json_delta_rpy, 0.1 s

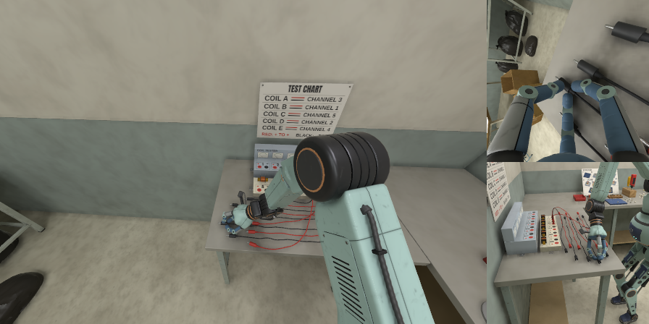R 414 307 18, 8 67 -74, -9 -73 -68, 14, tips 0 -15 146, 13 7 146, -13 7 146. Base. Camera 56 215 691, 75 5 -66, 6 -100 0

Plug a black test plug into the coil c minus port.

{}
